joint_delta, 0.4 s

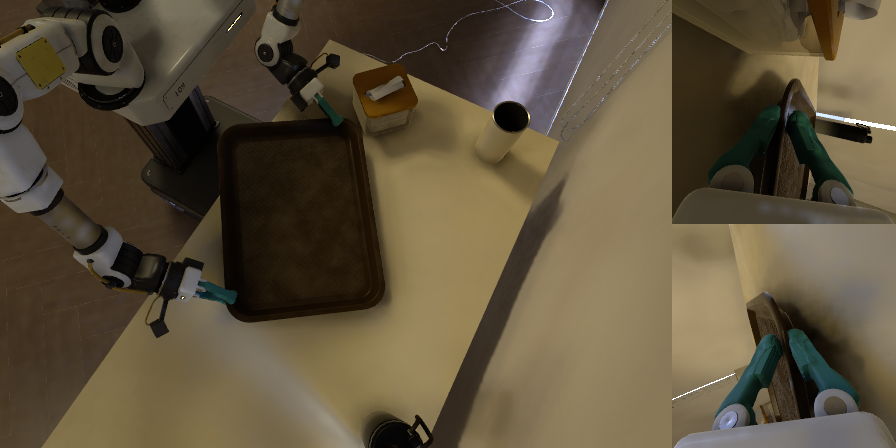R joints 67 50 18 111 -86 -45 -79, 459 -415 59, 85 24 -46, -39 -29 -88, 5. L joints 19 57 40 137 6 -74 -143, 447 19 60, 89 -23 -39, 28 -39 88, 6. Torso joints 565. Camera 710 -448 879, -17 30 -94, 87 49 0

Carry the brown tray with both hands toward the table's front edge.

R523601498456506427452495 L481602431460375410560495
